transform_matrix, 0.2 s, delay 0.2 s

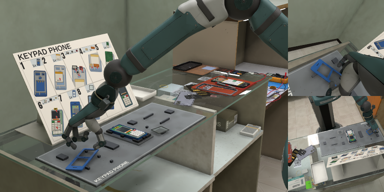R 657 242 35, -14 10 -99, 98 15 -12, 34, tips 16 13 109, 15 81 111, 6 43 74. Camera 74 1033 534, 43 -84 -33, -89 -45 -1
matrix: -0.138 0.981 -0.136 0.657 0.983 0.152 0.105 0.242 0.123 -0.119 -0.985 0.035; gripper: 0.034; thumb: 0.016 0.013 0.109; index: 0.015 0.081 0.111; middle: 0.006 0.043 0.074

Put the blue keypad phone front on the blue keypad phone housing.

matrix: -0.142 0.980 -0.136 0.657 0.982 0.157 0.102 0.246 0.121 -0.119 -0.985 0.034; thumb: 0.015 0.013 0.109; index: 0.015 0.080 0.111; middle: 0.006 0.044 0.074
